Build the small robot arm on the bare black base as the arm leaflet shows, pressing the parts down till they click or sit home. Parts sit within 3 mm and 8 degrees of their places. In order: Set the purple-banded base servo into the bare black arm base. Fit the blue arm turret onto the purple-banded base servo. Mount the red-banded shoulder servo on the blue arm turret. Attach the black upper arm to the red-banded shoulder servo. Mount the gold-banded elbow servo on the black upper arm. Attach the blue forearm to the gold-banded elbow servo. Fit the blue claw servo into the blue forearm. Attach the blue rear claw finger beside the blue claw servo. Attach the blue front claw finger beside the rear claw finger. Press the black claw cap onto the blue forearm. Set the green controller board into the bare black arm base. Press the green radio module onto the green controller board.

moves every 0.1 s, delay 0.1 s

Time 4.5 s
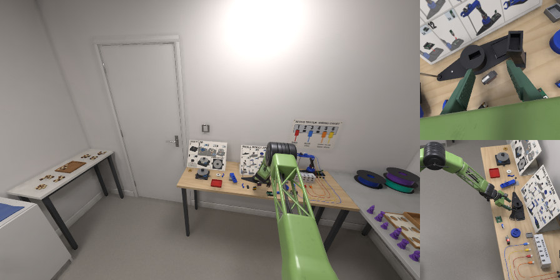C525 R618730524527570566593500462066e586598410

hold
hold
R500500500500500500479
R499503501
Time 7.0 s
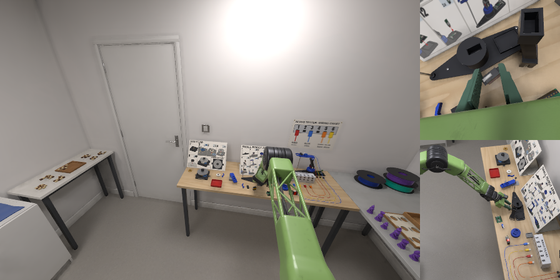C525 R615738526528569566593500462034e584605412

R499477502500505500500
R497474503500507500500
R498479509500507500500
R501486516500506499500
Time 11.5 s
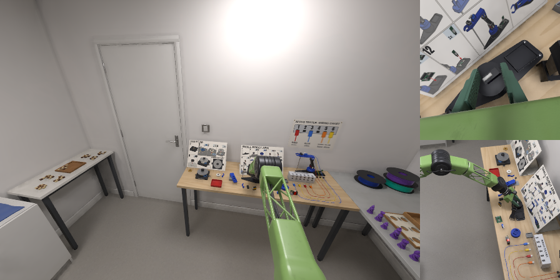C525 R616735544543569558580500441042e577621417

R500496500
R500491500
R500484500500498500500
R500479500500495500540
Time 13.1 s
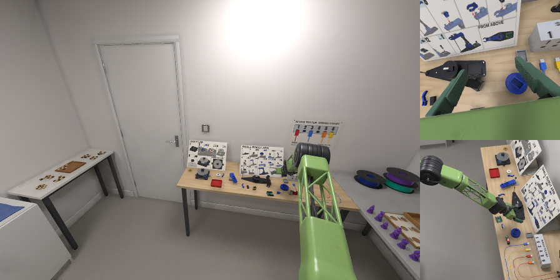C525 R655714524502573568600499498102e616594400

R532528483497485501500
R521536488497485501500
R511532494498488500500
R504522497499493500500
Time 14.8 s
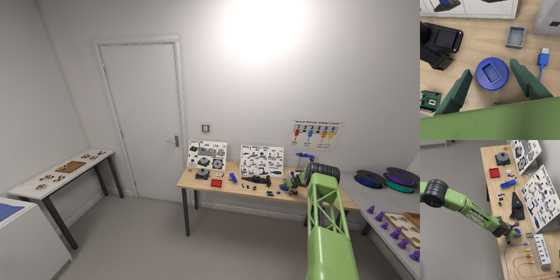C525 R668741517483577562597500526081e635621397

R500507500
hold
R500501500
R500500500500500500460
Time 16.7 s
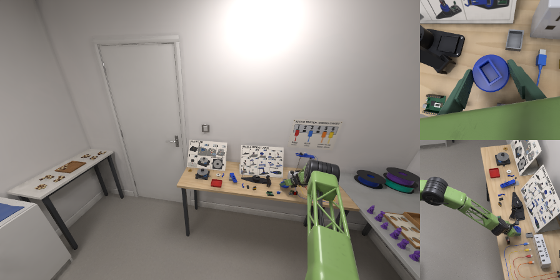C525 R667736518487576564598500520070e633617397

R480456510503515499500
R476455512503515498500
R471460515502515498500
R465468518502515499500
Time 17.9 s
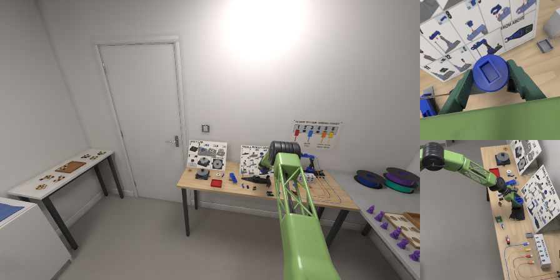C525 R624713539528573563592498461070e589596408

R474531512498512503500
R485528507498509502500
R492521504499505501500
R497514502499502501500
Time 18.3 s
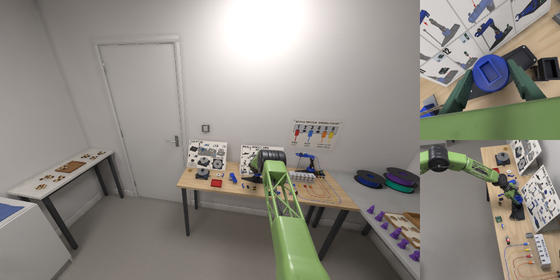C525 R613727543535576555585500447070e578613415

R500509500
R501504500500501500500
hold
hold
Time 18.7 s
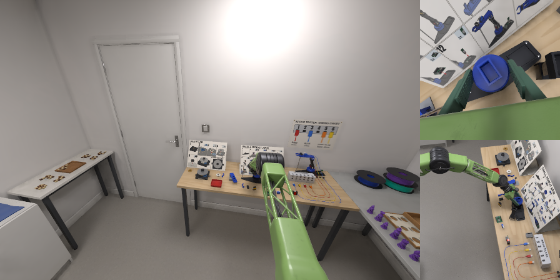C525 R613730543535577554584500445070e578615415

hold
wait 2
R500502499
R500504499500499500500
R500505500
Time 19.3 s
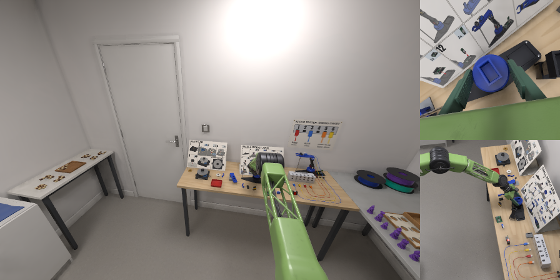C525 R613730543535577554584500446070e578615415

R501505500
R500505500
R500505500
R500505500
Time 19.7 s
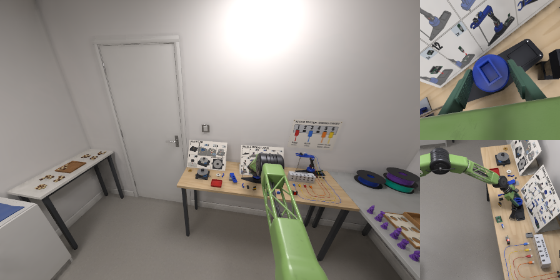C525 R613732543535577554584500446070e578617416

R500505500
R500505500
R500505500
R500505499
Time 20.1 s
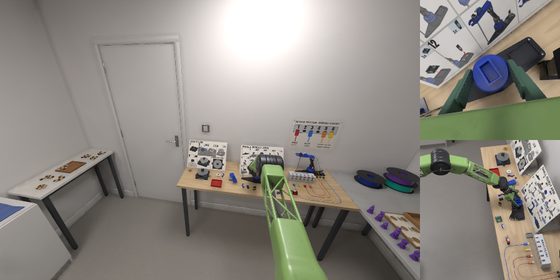C525 R613734543535577554584500446070e578619416

R500505500
R500505500
R500507500
R500507500
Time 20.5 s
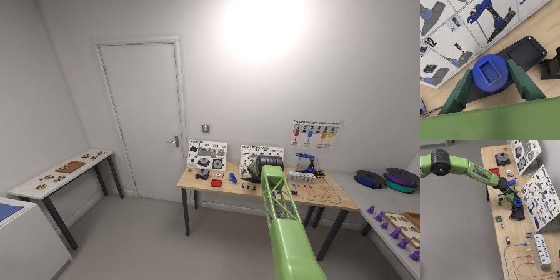C525 R613736544535576554584500446070e578620417

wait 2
R500503500
R500500500500500501514
R500500500500500500508
R500499500500500500500
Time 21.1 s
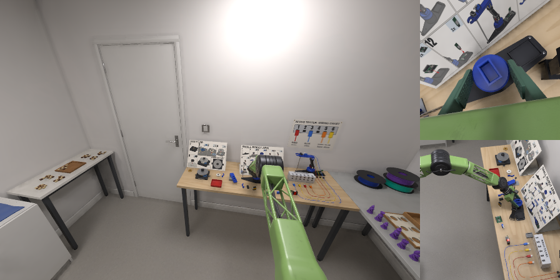C525 R613736543534577554584500446073e578620416

hold
hold
hold
R500500499
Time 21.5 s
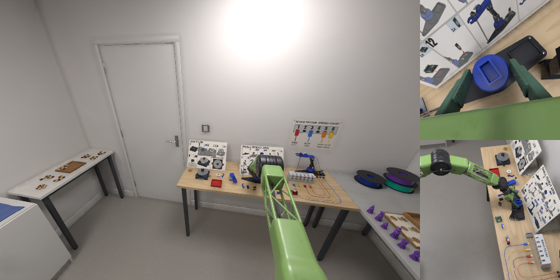C525 R613735543535576554584500446079e578619416

R500499499
hold
hold
hold
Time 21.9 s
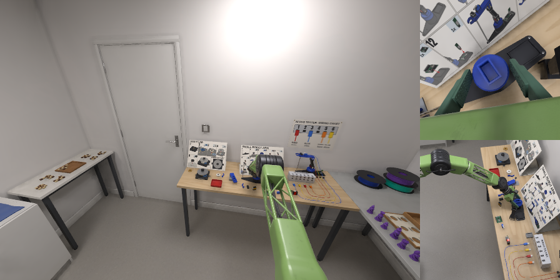C525 R613735543534577554584500446079e578619416

R500496500
R500491500
R500486500
R500483500499499500500
R501480499497496499500
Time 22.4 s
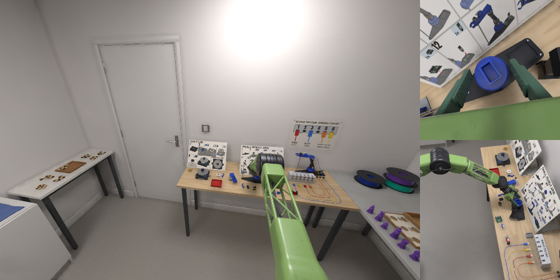C525 R613732543534576554584500446079e578616416

R504478497494494497471
R509479493492491496500
R513481490490488496500
R516481488489487496500
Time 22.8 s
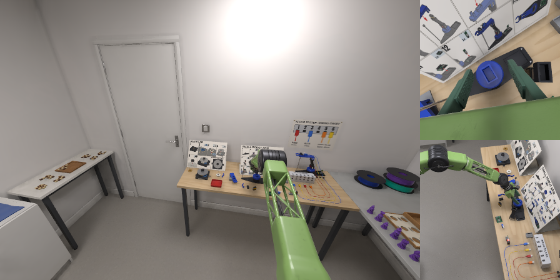C525 R616722541532580551590492457058e581607413

R517484487488486495500
R519486487488486495500
R520486486488487495500
R520489485488487495500
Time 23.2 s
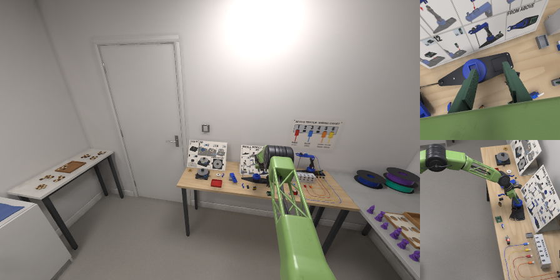C525 R623715536529585544595480476050e586602411

R521492485488486495500
R522493485489486495500
R522494484489487495500
R523495484488487495500
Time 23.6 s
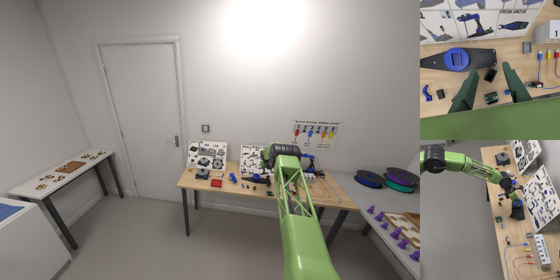C525 R632711529528590534596471500050e591599409

R523497484488487495500
R523499484488487495500
R523499484488487495500
R523500484489487495500
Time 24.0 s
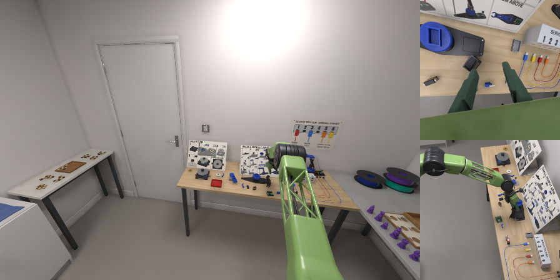C525 R642710522529593524591466525050e597599408

R523500484489487495500
R523501483488487495500
R523502484488487495500
R523504484488486495500
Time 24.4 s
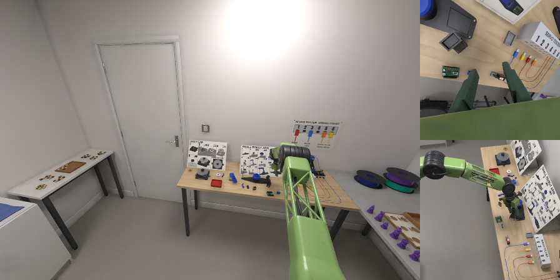C525 R652710515532594513580466548050e602601407

R522506484489486495500
R522509484489487495500
R521510485488487495500
R521512486488487495500
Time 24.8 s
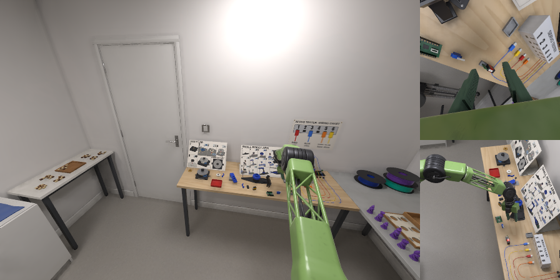C525 R663713507538593503564472572050e607605406

R520513487489487494500
R519515486489487494500
R518517487489487495500
R518519488488487495500
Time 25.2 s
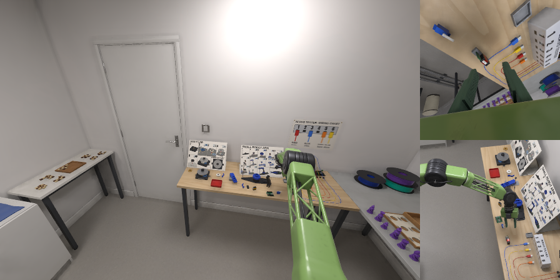C525 R671718502544590497548479585050e609609407

R516519489488487495500
R514519490489487495500
R514516491491488495500
R512514492493491496500
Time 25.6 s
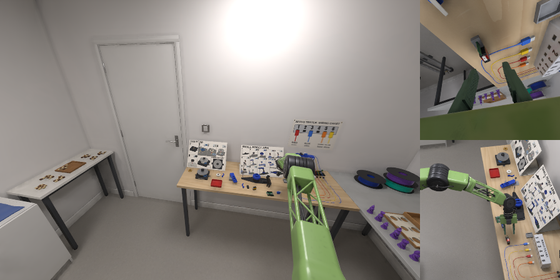C525 R678726497552585491528493596050e611617407

R509513494494494497500
R505507496497497499500
hold
hold
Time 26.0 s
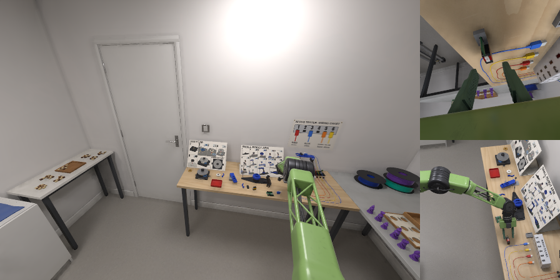C525 R682731494556582489518500598050e612621407

hold
R500503500500500500477
R500505500
R500509500500499499500
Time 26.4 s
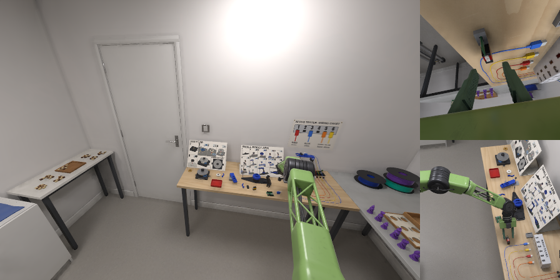C525 R682732494556582490518500598045e613621408

R500513500
R500517500
R500520500
R500518500
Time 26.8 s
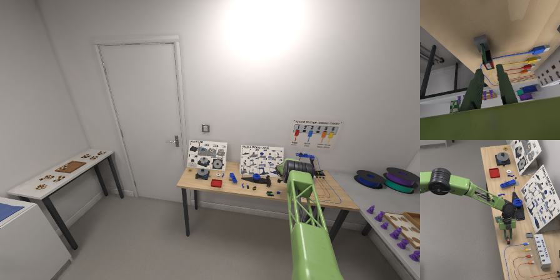C525 R682737494557582490517500598027e612625408

R500513501
R500510500
R500507500
R500503500
